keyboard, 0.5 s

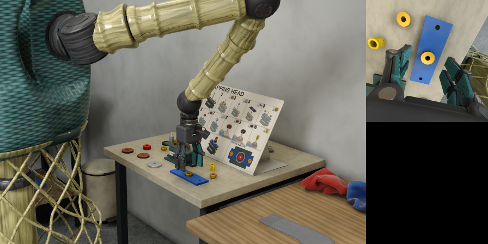R 26 655 1720, 1 100 1, -79 1 -61, 68. Base. Camera 708, 0 28 96, 100 -1 0

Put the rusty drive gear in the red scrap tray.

> a10 r96 w62 x42
